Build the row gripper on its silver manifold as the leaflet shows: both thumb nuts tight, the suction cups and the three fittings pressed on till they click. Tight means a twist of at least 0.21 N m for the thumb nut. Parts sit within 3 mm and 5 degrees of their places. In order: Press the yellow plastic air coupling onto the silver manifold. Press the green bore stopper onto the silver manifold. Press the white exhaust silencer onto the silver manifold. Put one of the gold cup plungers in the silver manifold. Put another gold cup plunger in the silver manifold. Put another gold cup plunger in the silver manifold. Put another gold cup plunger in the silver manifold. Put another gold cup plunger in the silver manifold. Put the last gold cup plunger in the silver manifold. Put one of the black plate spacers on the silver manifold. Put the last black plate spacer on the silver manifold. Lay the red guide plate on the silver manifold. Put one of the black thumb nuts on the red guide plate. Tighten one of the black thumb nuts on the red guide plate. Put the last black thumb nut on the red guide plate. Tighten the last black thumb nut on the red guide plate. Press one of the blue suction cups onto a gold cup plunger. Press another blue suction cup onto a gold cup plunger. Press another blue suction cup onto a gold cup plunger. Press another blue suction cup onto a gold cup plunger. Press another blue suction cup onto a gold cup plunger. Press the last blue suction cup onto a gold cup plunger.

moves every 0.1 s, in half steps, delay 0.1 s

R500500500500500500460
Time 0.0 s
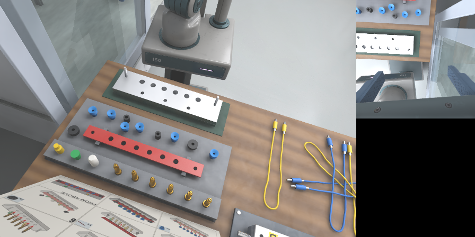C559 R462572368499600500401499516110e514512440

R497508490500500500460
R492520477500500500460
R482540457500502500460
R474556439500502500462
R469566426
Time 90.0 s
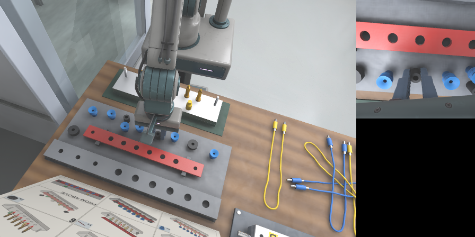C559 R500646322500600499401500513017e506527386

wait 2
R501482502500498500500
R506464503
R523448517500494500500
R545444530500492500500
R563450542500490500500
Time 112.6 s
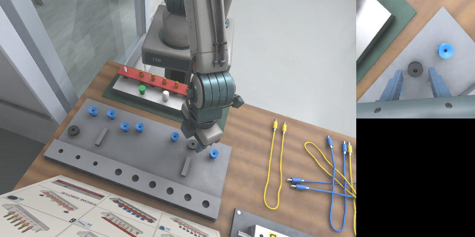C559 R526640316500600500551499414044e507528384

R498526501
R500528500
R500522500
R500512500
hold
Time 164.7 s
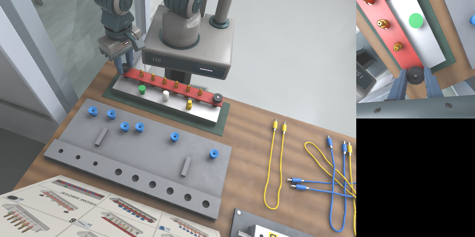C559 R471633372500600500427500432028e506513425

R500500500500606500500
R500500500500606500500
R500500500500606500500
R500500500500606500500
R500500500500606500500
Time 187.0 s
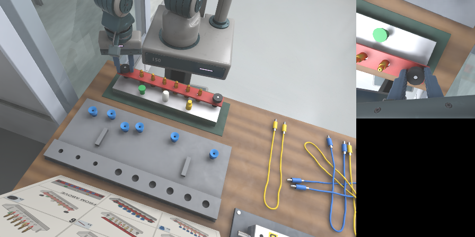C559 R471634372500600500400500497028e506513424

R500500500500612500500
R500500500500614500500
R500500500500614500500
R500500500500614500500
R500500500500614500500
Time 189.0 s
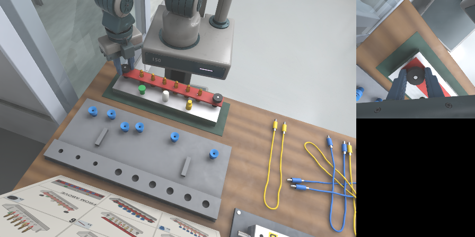C559 R471634372499600500579501561042e507513424

hold
R500496500
R500482500500496500500
R499466494500492500494
R487462473500482500500
R472470447500472500500
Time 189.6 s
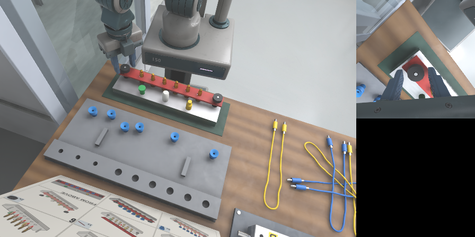C559 R471630371499600500578501563038e508513426

R457490425502468499500
R451508413502468499500
R449520407500470500500
R451524410498470501500
R454530420498470501500
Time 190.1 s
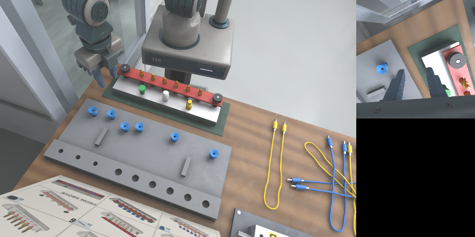C559 R460628352500600501558500582036e501517409

R461536432498472501500
R474536455498480501500e466528457
R487530477500488500500
R494518494
hold
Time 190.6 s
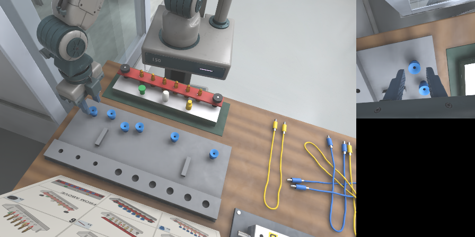C559 R452637337500600500540500592036e493525395

R500500500498500501500
hold
hold
R500514500
R499528503499500498500
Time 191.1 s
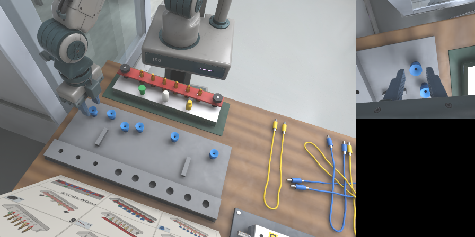C559 R452638337500600500539500592036e492525394

R498534501
R498530501
R500520500
hold
hold
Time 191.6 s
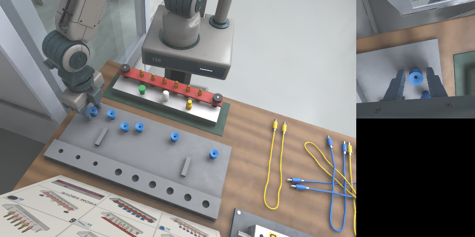C559 R452645337500600500539500592036e490527391

R500498500500500500473
hold
hold
hold
hold
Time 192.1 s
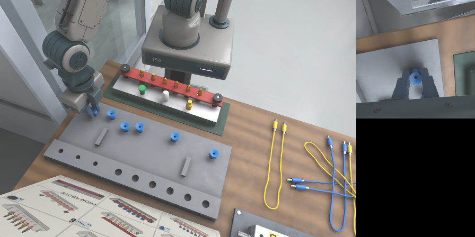C559 R452645337500600500539500592018e490527391

hold
R503478501500496500500
R505454504500490500493
R521434520500480500500
R540430537500472500500
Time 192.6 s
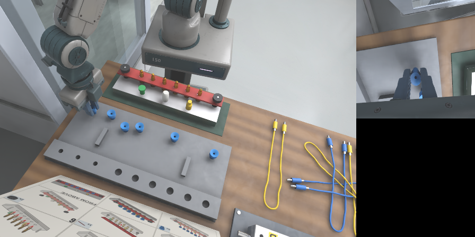C559 R452640337500600499536500593016e491526394

R559440556500468500500
R575456570502468499500
R580468576502470499500
R580472576502470499500
R576478572500468500500
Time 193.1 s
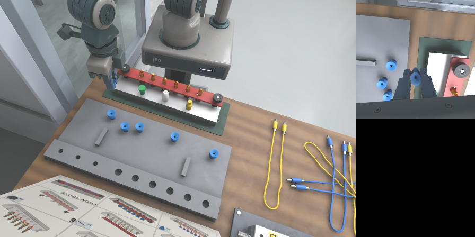C559 R468626352500600499509501600015e503515415

R569484564500468500500
R553496548502478499500
R534508531502488499500
R515510514
hold
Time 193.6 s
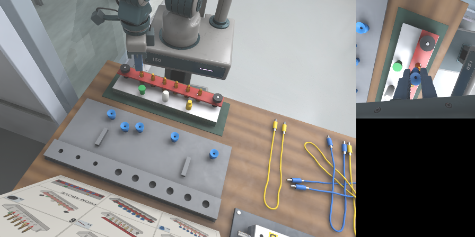C559 R483623367500600500487500599016e511512432

hold
hold
hold
R500504500
R500508500
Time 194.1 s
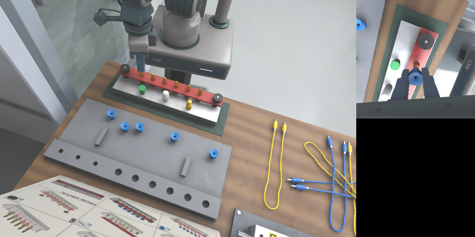C559 R484624367500600500486500599021e512512433

R500512500500498500500
R500512500
R500512500
R500512500
R500512500
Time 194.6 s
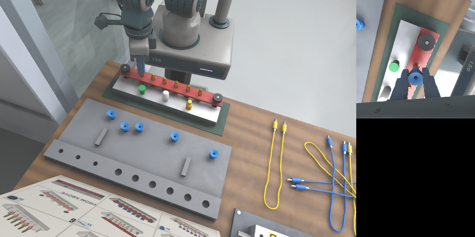C559 R484627367500600500485500599022e511512431

R500512500
R500512500
R500518500
R500520500
R499500498
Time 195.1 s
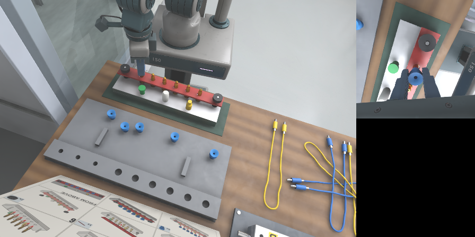C559 R484628368500600500485500599022e510512429

hold
hold
hold
hold
hold
R500500500500500500514
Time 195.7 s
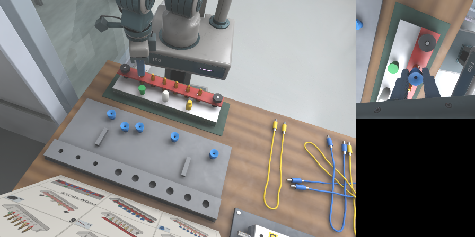C559 R484628368500600500485500599022e510512430

hold
hold
R500500500
R500496500
R500480500
R496464493
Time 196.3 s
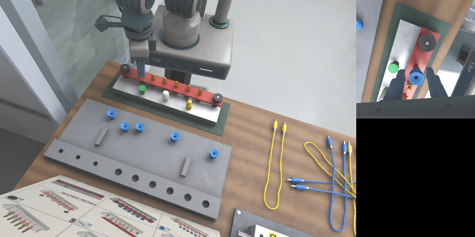C559 R484627367500600500485500599036e510512430

R482460469
R466468441
R454494420500500500500
R448516412
R447530411
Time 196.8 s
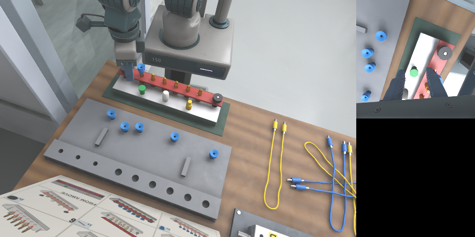C559 R477621354500600500485500599036e508513424

R450538416
R458552430
R468562447498502501500
R480556470
R493540488
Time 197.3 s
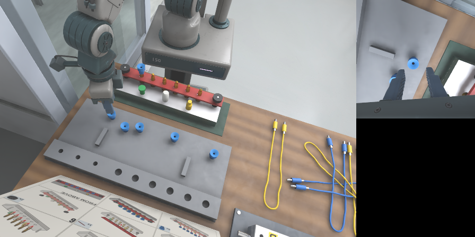C559 R466634336500600500486500599036e498521400

R499520498
hold
hold
hold
R501516502
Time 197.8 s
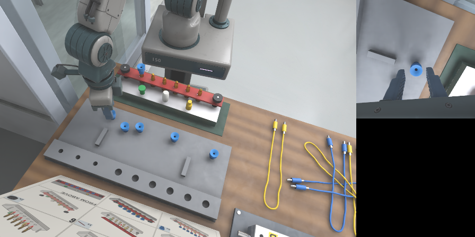C559 R465637335500600500486500599036e496523396

R501530502
R501536502
R500530500
R500518500
hold
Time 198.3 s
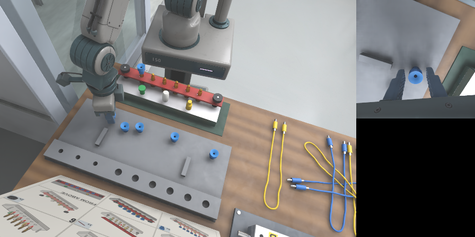C559 R465645335500600500486500599036e495525393

hold
R500500500501500502473
hold
hold
hold
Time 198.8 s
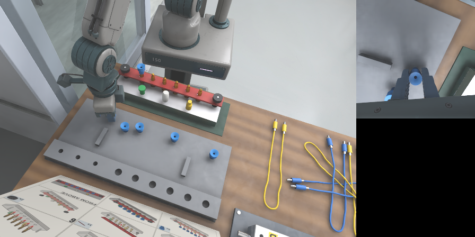C559 R465645335499600500486500599018e495525392

hold
hold
R500480500
R505456504500500500493
R517432518
R534424536
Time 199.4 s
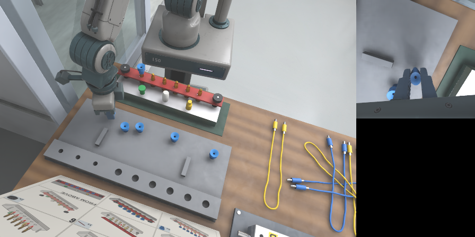C559 R466640336499600500486500599016e496524395

R551430554
R565444569
R570454575
R573460576
R570474575
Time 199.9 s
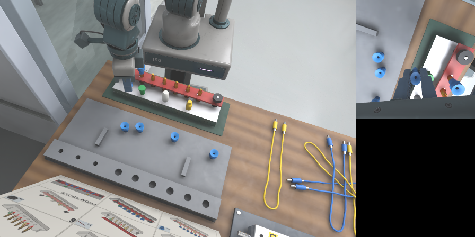C559 R479624350499600500486500599015e507514418

R565490569
R543512547
R522526522
R506522506
hold
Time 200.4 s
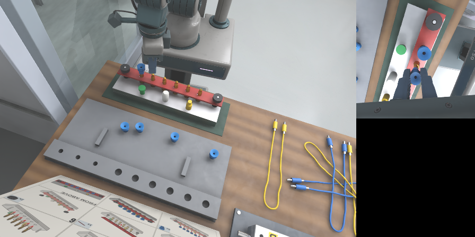C559 R493623364499600500486500599016e512512433

R501500502
hold
R500502500
R500506500499500498500
R500510500
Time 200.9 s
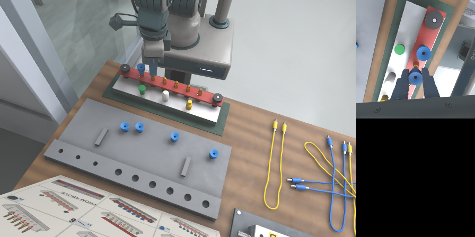C559 R493624365499600500486500599021e512512433

R499510498
R500510500
R500512500500498500500
R500514500
R500512500
